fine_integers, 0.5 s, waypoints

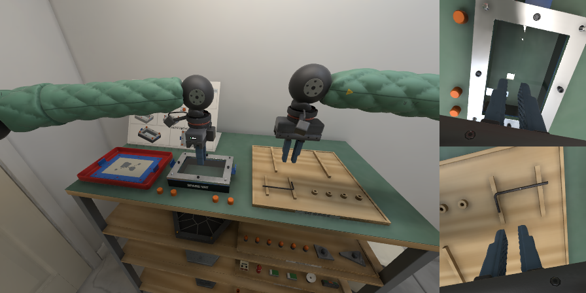R 514 -271 102, -1 0 -100, 28 96 0, 16. L 579 -9 76, 0 0 -100, 95 -31 0, 16. Base. Camera 150 -14 379, 85 -11 -51, -13 -99 0
51439,-27097,10235,-4386,-31027,-37,1589,57897,-856,7626,-25403,-18464,-34,1572,0,0,0

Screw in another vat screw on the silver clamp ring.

51434,-27109,10253,-4387,-31022,-86,1589,59939,-1490,7745,-14100,-28091,-87,1622,-2,-1,1
